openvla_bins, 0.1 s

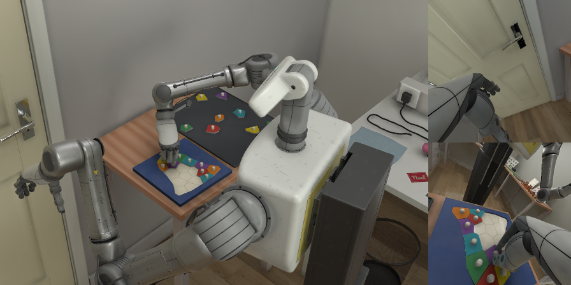R -142 62 1992, -3 77 63, 16 63 -76, 2, tips 16 36 135, 17 62 136, 7 47 77, -11 44 68. L -451 149 1564, -3 78 63, 86 34 -38, 104, tips 9 10 133, 25 -112 135, 6 -113 135, -11 -113 131. Base. Camera 1341, 3 -77 -63

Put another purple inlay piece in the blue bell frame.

128 128 128 128 128 128 6 128 128 128 128 128 128 128 128 128 128 128 128 128 128 128 128 128 128 255 128 128 128 128 128 128 128 128 128 128 128 128 128 128 128
